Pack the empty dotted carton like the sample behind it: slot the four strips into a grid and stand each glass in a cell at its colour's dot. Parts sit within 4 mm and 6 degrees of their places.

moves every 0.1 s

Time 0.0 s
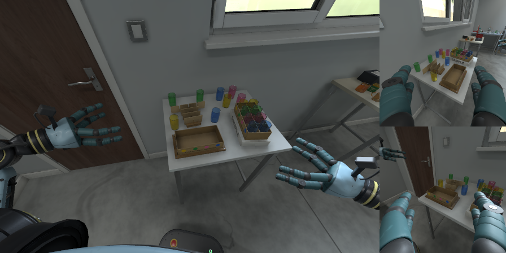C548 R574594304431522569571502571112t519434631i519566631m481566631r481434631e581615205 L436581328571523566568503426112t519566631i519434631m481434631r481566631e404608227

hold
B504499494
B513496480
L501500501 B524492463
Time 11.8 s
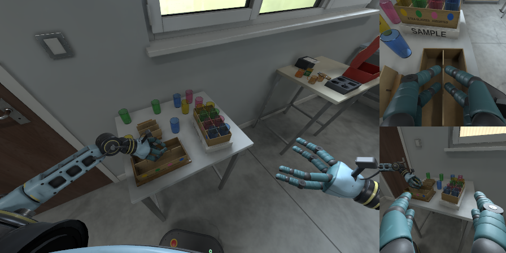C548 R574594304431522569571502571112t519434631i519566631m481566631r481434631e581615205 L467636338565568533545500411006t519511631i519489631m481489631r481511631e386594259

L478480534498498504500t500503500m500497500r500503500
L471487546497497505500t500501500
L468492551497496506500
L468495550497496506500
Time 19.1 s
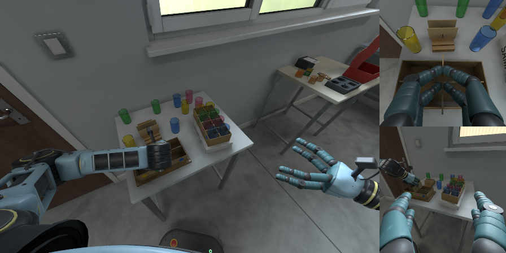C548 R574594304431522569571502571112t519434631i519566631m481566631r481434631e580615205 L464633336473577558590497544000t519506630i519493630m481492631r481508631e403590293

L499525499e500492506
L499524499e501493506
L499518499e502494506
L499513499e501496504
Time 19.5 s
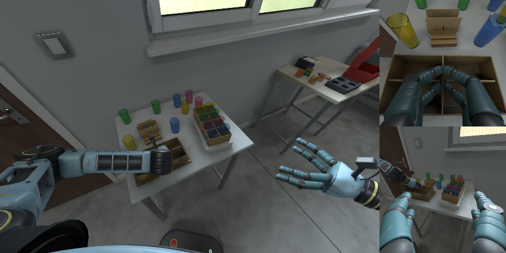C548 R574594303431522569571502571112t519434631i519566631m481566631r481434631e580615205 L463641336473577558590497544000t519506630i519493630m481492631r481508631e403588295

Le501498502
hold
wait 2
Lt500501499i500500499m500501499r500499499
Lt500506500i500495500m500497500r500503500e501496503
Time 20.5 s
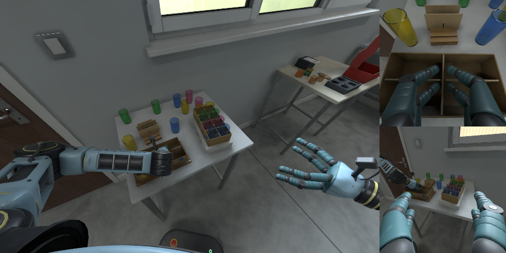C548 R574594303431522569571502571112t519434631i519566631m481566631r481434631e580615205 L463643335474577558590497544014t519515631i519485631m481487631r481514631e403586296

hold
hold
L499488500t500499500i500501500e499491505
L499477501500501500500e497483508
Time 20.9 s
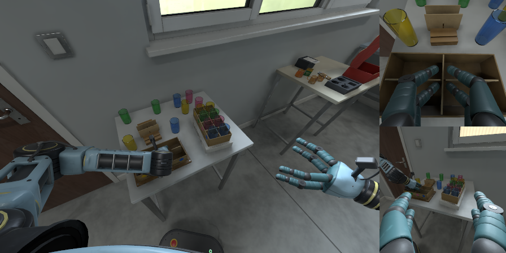C548 R574594303431522569571502571112t519434631i519566631m481566631r481434631e580615205 L464642335474577558590497544014t519515631i519485631m481486631r481514631e403586297

L496470505500506500500e489477504
L494471511500512500500
L490480515500518500500
L489490518500520500500
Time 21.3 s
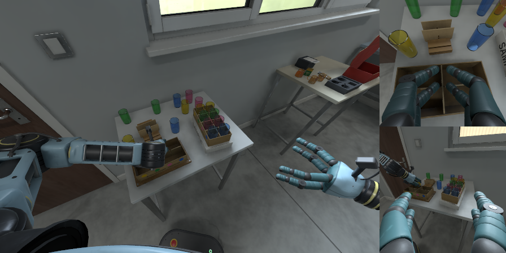C548 R574594303431522569571502571112t519434631i519566631m481566631r481434631e580615205 L462632339481577561595497533012t519514631i519486631m481486631r481514631e397577296

L488496519500521501500
L488498519500522501500
L489498519501522500500
L489499519500522500500
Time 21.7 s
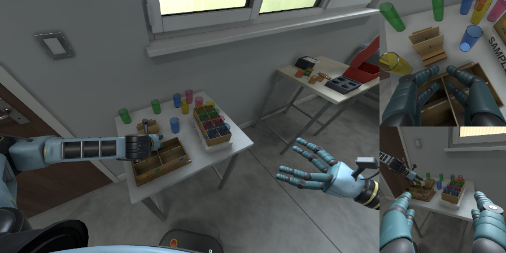C548 R574594303431522569571502571112t519434631i519566631m481566631r481434631e581615205 L458631346497577564600499506012t519514631i519486631m481486631r481514631e389571289

L488499519500522500500
L488498520500522500500
L488498520500521500500
L488498519500521500500
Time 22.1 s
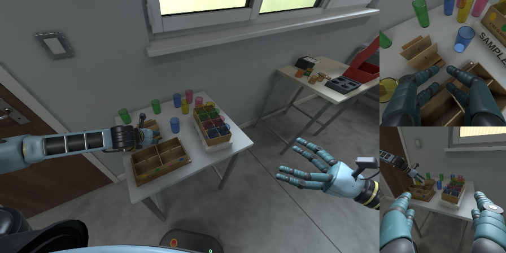C548 R574594304431522569571502571112t519434631i519566631m481566631r481434631e581615205 L455631354514578562598499478012t519514631i519486631m481486631r481514631e384566283

L488498519501521500500
L489498519501522500500
L489498520500522500500
L488498520500522500500
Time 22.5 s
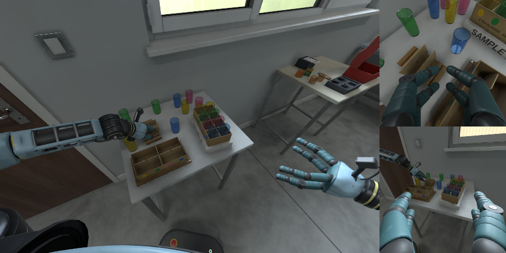C548 R574594304431522569571502571112t519434631i519566631m481566631r481434631e581615205 L451631361530578555588500453012t519514631i519486631m481486631r481514631e382564280

L488498520500522500500
L489498520501521500500
L489497521501521500500
L490497520501521500500
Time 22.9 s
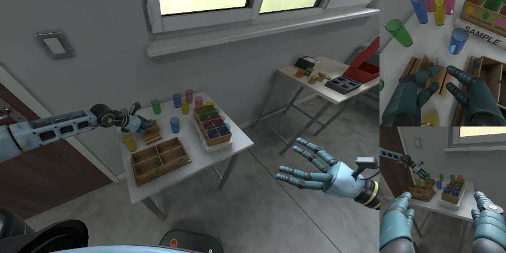C548 R574594303431522569571502571112t519434631i519566631m481566631r481434631e581615205 L447630369543578545573500431012t519514631i519486631m481486631r481514631e383563283

L490498519500521500500
L492499517500520500500
L495504512501515500500
L497508507501509500500
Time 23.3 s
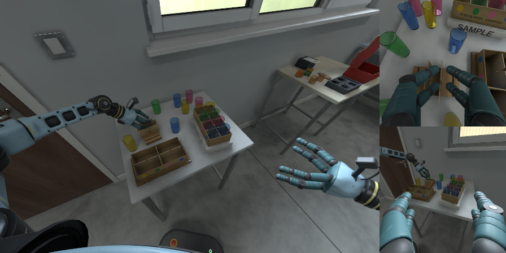C548 R574594303431522569571502571112t519434631i519566631m481566631r481434631e581615204 L444631375553578534554499416012t519514631i519486631m481486631r481514631e387566288

L499508502
hold
hold
hold
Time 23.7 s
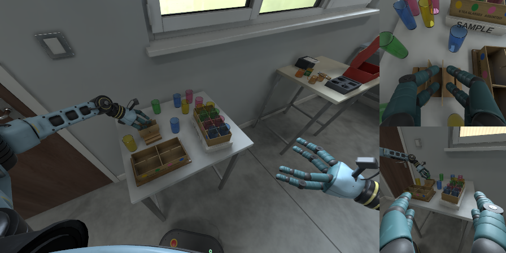C548 R574594303431522569571502571112t519434631i519566631m481566631r481434631e581615204 L443633376554577532551500414012t519514631i519486631m481486631r481514631e388567289

L501507499500501501500
L502513500
L502517500
L501516500500501500500t500495500i500505500m500505500r500495500
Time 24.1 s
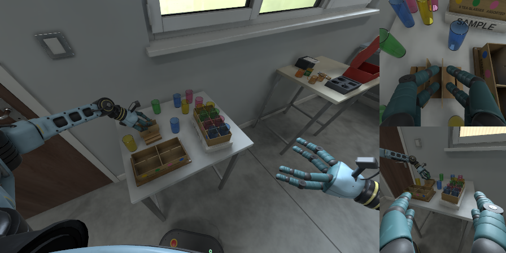C548 R574594303431522569571502571112t519434631i519566631m481566631r481434631e581615204 L444637376554578532551500414012t519514631i519486631m481486631r481514631e389568290

L501515499
L501513498t500495500i500505500m500505500r500495500
L500508499t500495500i500505500m500505500r500495500
Lt500495500i500505500m500505500r500495500
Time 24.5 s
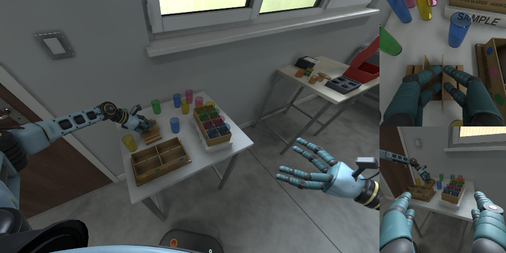C548 R574594303431522569571502571112t519434631i519566631m481566631r481434631e581615204 L444642376554578531550500413001t519508631i519491631m481491631r481509631e391571291

Lt500499500i500501500m500501500r500499500
Lt500494497i500510495m500511495r500489495
Lt500486491i500523485m500524485r500476485
Lt500477485i500534474m500535474r500465474
Lt500483489i500527481m500529480r500471480
Lt500490494i500518489m500520488r500480488
L501498499t500497498i500508495m500511494r500489494
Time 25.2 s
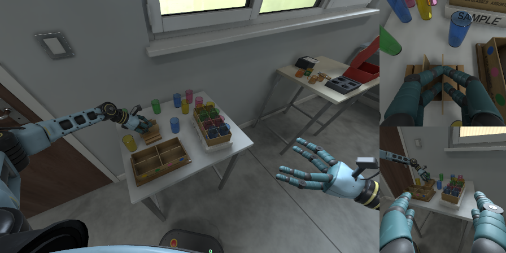C548 R574594303431522569571502571112t519434631i519566631m481566631r481434631e581615204 L444642376554578531550500413000t519505629i519495630m481493630r481507630e391571291

Lt500502501i500499500m500503499r500497499
Lt500502500
hold
Li500501499m500504498
Lt500491495i500515491m500518490r500482490
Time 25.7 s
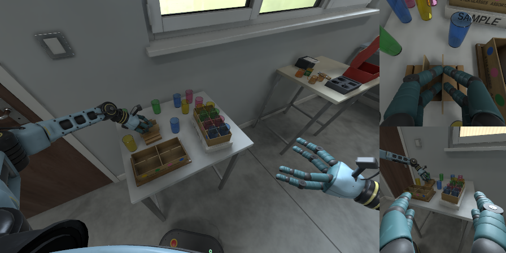C548 R574594303431522569571502571112t519434631i519566631m481566631r481434631e581615204 L444642376554578531550500413000t519508630i519494630m481492631r481508631e391571291

L500493499t500481489i500528481m500531479r500469479
L500481499t500479487i500530477m500534475r500466475
L502466497500498500500t500486492i500521486m500526483r500474483
L505454493500493500500t500493496i500512492m500518490r500482490e487479489
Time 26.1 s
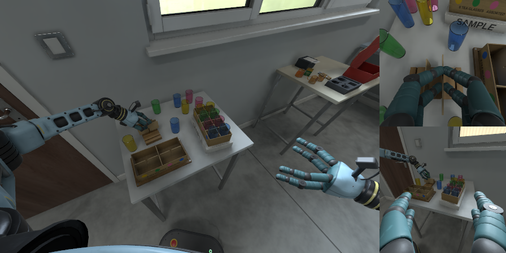C549 R574594303431522569571502571112t519434631i519566631m481566631r481434631e581615204 L444634376554578532551500414000t519506628i519496628m481494630r481507630e389568290

L509457489500488500500t500500499i500502498m500508496r500491496e486476487
L514471484500483500500t500504502i500496501m500503499r500497499e488482487
L517486481500480500500
L519495481500478500500t500502501
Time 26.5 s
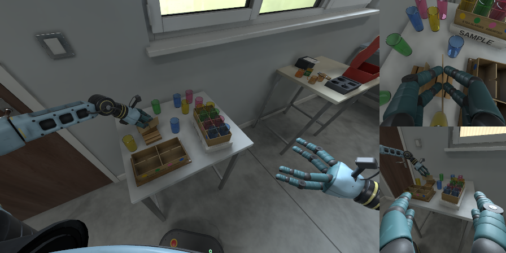C548 R574594303431522569571502571112t519434631i519566631m481566631r481434631e581615205 L449624371545578543569501427001t519509630i519493629m481492631r481508631e384562285

L519498481500478499500t500491495i500513493m500518490r500482490
L518499481500478499500t500480489i500527482m500531479r500469479
L518498480500478499500t500477485i500532475m500536471r500464471
L518498481500477500500t500484491i500523484m500530480r500470480
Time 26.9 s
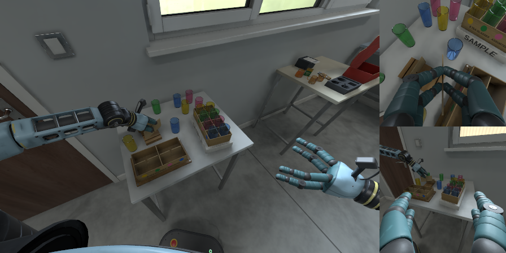C548 R574594303431522569571502571112t519434631i519566631m481566631r481434631e581615205 L455624364532578554586500449000t519506628i519496627m481494630r481506630e384561284

L518499481500477500500t500491495i500515491m500522487r500478487
L518498482500477500500t500498499i500506497m500513494r500487494
L518498482501477500500t500504502i500496502m500503499r500497499
L518498481501477500500t500504502i500495502m500503499r500497499
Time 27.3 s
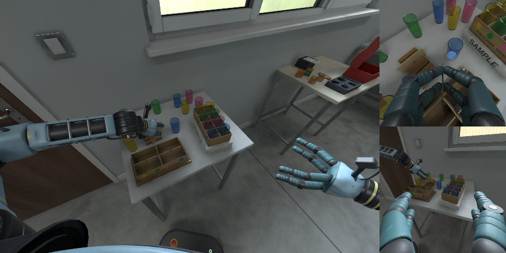C548 R574594303431522569571502571112t519434631i519566631m481566631r481434631e581615205 L461624358515578561597501475000t519508629i519494628m481492631r481508631e387564288

L518498481501477499500
L518499481500478499500t500497498i500505497m500510495r500490495
L518499482500478500500t500485492i500521487m500525485r500475485
L518499482500478500500t500476486i500533476m500536473r500464473
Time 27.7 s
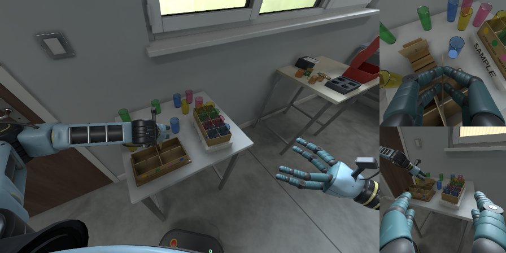C548 R574594303431522569571502571112t519434631i519566631m481566631r481434631e581615205 L467623352501578563600500500000t519507628i519495627m481493630r481507630e394568296

L518499481500477500500t500481489i500527481m500534476r500466476
L518499481500477500500t500488493i500518488m500526483r500474483
L518499482499478501500t500494497i500510494m500518490r500482490e538508524
L517499483499479501500t500501500i500501500m500508496r500492496e539501523
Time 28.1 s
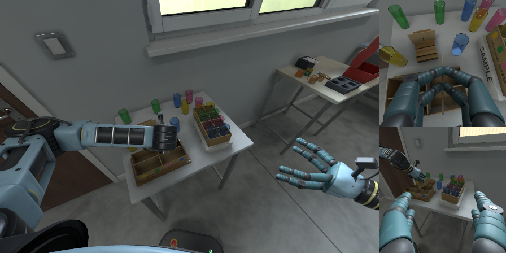C548 R574594303431522569571502571112t519434631i519566631m481566631r481434631e580615204 L474623345481578559595500531000t519507628i519496627m481493630r481507630e407573305

L514502486500483501500t500504502i500494503m500503499r500497499e533496519
L509507490500488500500t500504502m500503499e524494513
L504509494500493500500e516495508
L501507497t500491496i500513493m500518491r500482491
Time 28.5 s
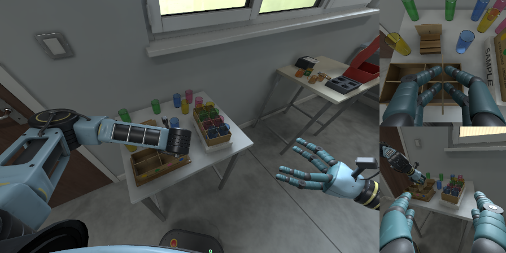C548 R574594303431522569571502571112t519434631i519566631m481566631r481434631e580615204 L477626342472578556590500545003t519511630i519491629m481492631r481508631e416571310

Lt500480489i500528481m500531479r500469479
Lt500476486i500533475m500537472r500463472
Lt500484491i500523484m500530479r500470479
Lt500491496i500514492m500522487r500478487
Lt500497499i500505497m500513493r500487493
Lt500504502i500496502m500503498r500496498
Lt500504502i500495502m500503499r500497499
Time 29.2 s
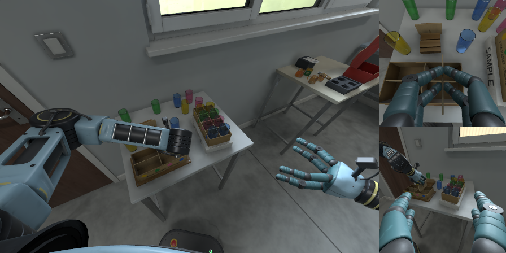C548 R574594303431522569571502571112t519434631i519566631m481566631r481434631e580615204 L477626342472578556589500545000t519508629i519494628m481492630r481508631e417571311

L498500499
Lt500497498i500505498m500511495r500490495
Lt500485492i500521488m500525485r500475485
Lt500476485i500532476m500536472r500464472
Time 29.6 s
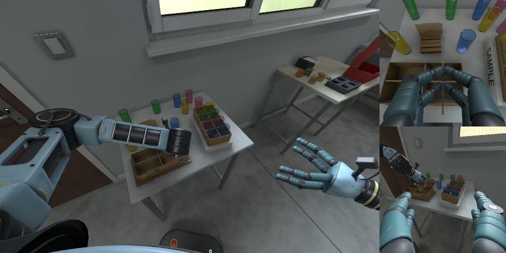C548 R574594303431522569571502571112t519434631i519566631m481566631r481434631e580615204 L476626342472578556589500545000t519507628i519496627m481493630r481507630e416571310

Lt500481488i500527480m500533475r500466475
Lt500487493i500518488m500526483r500474483
Lt500494498i500510495m500517491r500482491
Lt500501501i500501500m500508496r500492496
Lt500505502i500494502m500502499r500497499
Lm500503499
Lt500501500i500497501m500505498r500495498
Lt500489495i500515492m500521489r500479489
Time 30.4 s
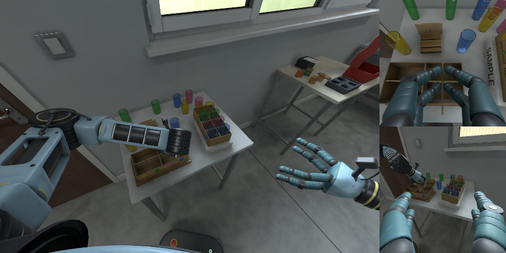C548 R574594303431522569571502571112t519434631i519566631m481566631r481434631e580615204 L476626342472578556589500545003t519511630i519491628m481492631r481508631e416571310

Lt500478488i500530480m500533477r500467477
Lt500478486i500531476m500536472r500464472
Lt500485491i500522484m500530479r500470479
Lt500491495i500514491m500522487r500478487
Lt500498499i500504497m500513493r500487493
Lt500504502i500495502m500503498r500497498
Lt500505502i500494503m500503499r500497499
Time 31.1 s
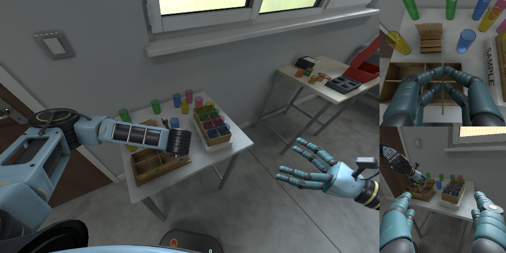C548 R574594303431522569571502571112t519434631i519566631m481566631r481434631e580615204 L476626342472578556589500545000t519508628i519495627m481493630r481507630e416571310

hold
Lt500495498i500507497m500513494r500486494
Lt500483491i500524485m500527483r500472483
L500500499501500500500t500475485i500534475m500537472r500463472
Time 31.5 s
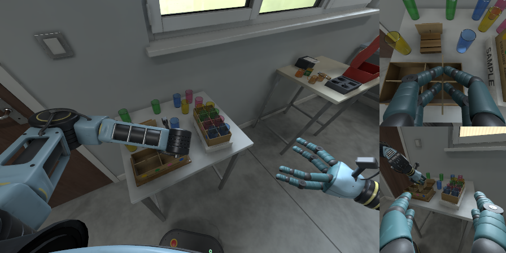C548 R574594303431522569571502571112t519434631i519566631m481566631r481434631e580615204 L476626342472578556589500545000t519507628i519496627m481493630r481507630e416571310

L500503499503501500500t500481488i500527479m500535474r500466474e502498501
L500505499504501500500t500487494i500518488m500527483r500474483e503496502
L500506499t500494497i500510494m500519489r500482489e504496502
L500507499t500500501i500501499m500510495r500491495e505494503
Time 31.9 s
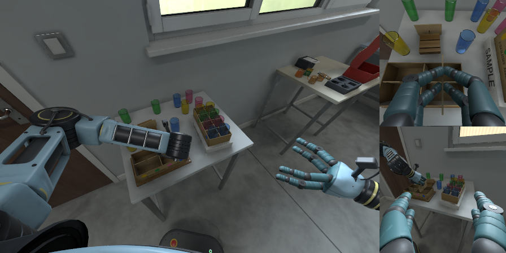C548 R574594303431522569571502571112t519434631i519566631m481566631r481434631e580615204 L477628342472576559590499544000t519507628i519496626m481493630r481506630e417570311

L500512499t500505502i500494503m500503499r500498499e506492504
L499517499r500497499e506496503
L499522500t500503501e506504501
L499524499500500500500t500492496i500511494m500516491r500483491e505508500
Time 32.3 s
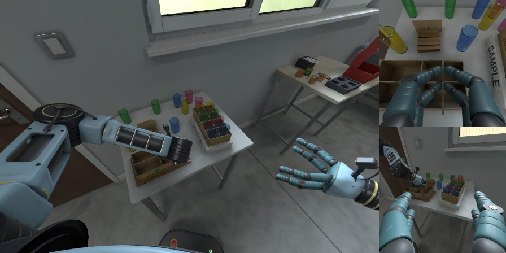C548 R574594303431522569571502571112t519434631i519566631m481566631r481434631e580615204 L477632342472576559590498544003t519511630i519492629m481492631r481508631e419569312

L499525499t500481489i500526482m500530480r500470480
L498522499t500476485i500533475m500536472r500463471
L499517499t500484491i500523484m500530479r500469479
L499510499t500490496i500515492m500522487r500477487
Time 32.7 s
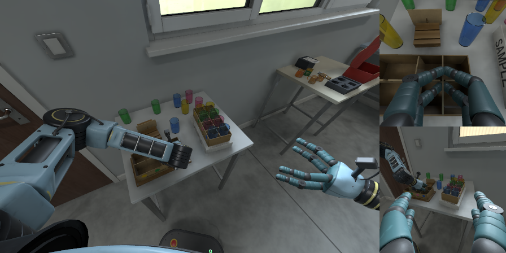C548 R574594303431522569571502571112t519434631i519566631m481566631r481434631e580615204 L477642342472576559590499544000t519506627i519497626m481494630r481506630e421572312

Lt500497499i500505497m500514493r500486493
Lt500503502i500496502m500504498r500495498
L500500499t500504502i500494503m500503499r500497499
Li500495502
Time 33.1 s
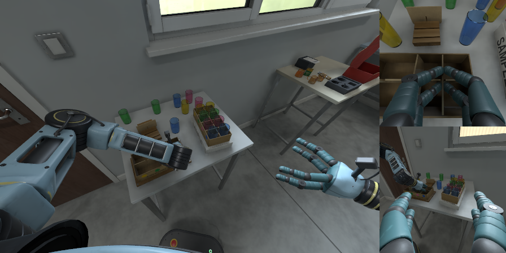C548 R574594303431522569571502571112t519434631i519566631m481566631r481434631e580615204 L477643342472576559590499544000t519509629i519493628m481492630r481508631e421573312

Lt500498499i500503499m500509496r500491496
Lt500486493i500520489m500523487r500476486
Lt500477486i500532477m500535474r500465474
Lt500479487i500530477m500536472r500464472
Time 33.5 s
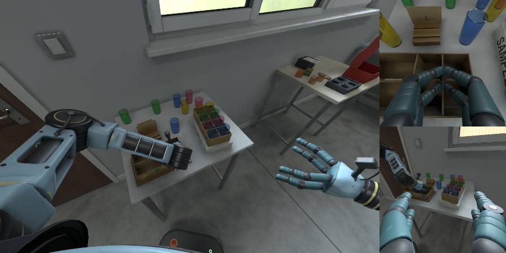C548 R574594303431522569571502571112t519434631i519566631m481566631r481434631e580615204 L477643342472576559590499544000t519507628i519496627m481494630r481507630e421573312

Lt500485491i500521485m500529480r500471480
Lt500492496i500513492m500521488r500479488
Lt500498499i500504498m500512494r500488494
Lt500505502i500494502m500502499r500497499
hold
Lm500503499
Lt500497499i500503499m500509496r500491496
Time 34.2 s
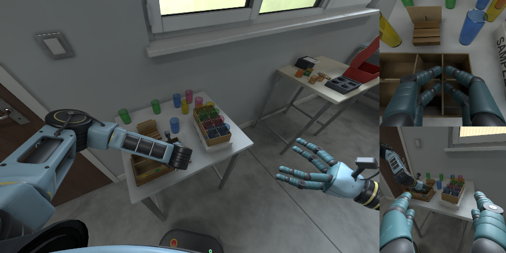C548 R574594303431522569571502571112t519434631i519566631m481566631r481434631e580615204 L477643342472576559590499544004t519511629i519491628m481492631r481508631e421573312

Lt500485493i500520489m500524486r500477486
Lt500476486i500532477m500535474r500465474
Lt500480488i500528480
Lt500487493i500519488m500527483r500473483
Lt500494497i500511494m500518490r500482490
Lt500500501i500501500m500509496r500491496
Lt500502500i500499500m500508496r500492496
Lt500506502i500493502m500502499r500498499
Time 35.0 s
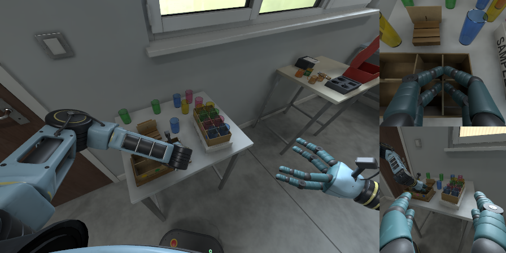C548 R574594303431522569571502571112t519434631i519566631m481566631r481434631e580615204 L477643342472576559590499544000t519508629i519495627m481493630r481507630e421573312

Lt500510502i500487503m500495500r500504500
Lt500510503i500487504m500493501r500506501
Lt500506502i500492503m500493501r500507501
Lt500501500i500497501r500505500
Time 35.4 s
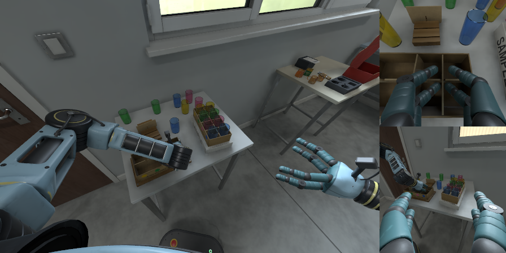C548 R574594303431522569571502571112t519434631i519566631m481566631r481434631e580615204 L477643342472576559590499544017t519517631i519484630m481488631r481511631e421573312

Lt500499500m500498500r500502500
Lt500498500i500501500
Li500502500
Lt500498500
